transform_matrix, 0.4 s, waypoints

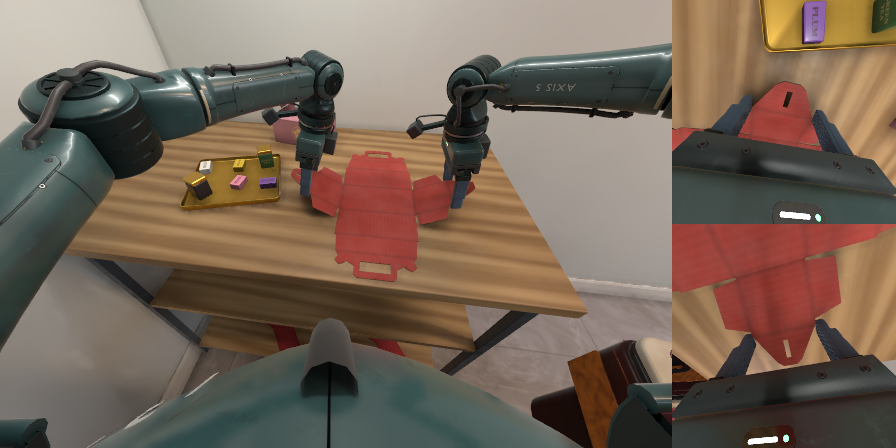R 526 -261 849, -2 -17 -99, 99 -16 1, 85. L 573 49 849, 3 16 -99, 99 -15 1, 85. Base. Head -1 46. Camera 110 -1 1176, 69 -1 -72, -2 -100 0
right matrix: 0.154 0.988 -0.018 0.526 0.973 -0.155 -0.172 -0.261 -0.172 0.009 -0.985 0.849; gripper: 0.085
left matrix: 0.151 0.988 0.031 0.573 0.975 -0.154 0.162 0.049 0.164 0.005 -0.986 0.849; gripper: 0.085
base: 0.000 0.000 0.000
head: -0.019 0.805

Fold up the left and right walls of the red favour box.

right matrix: 0.154 0.988 0.016 0.526 0.985 -0.155 0.073 -0.231 0.075 0.005 -0.997 0.879; gripper: 0.081
left matrix: 0.159 0.987 -0.006 0.572 0.984 -0.159 -0.084 0.019 -0.084 0.007 -0.996 0.879; gripper: 0.081
head: -0.019 0.804
